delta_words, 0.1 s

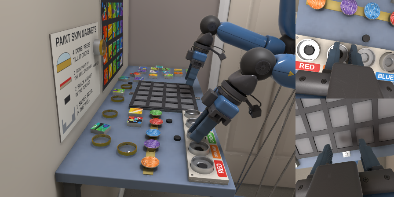R 182 290 967, -25 97 2, 9 0 100, 58. L 138 311 560, -53 85 5, 9 0 100, 23. Base. Camera 362, 1 36 93, 100 -4 0

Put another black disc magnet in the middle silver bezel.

R left 1 tipaway 0 L left 20 up 5 away 30 open 8 B500500500
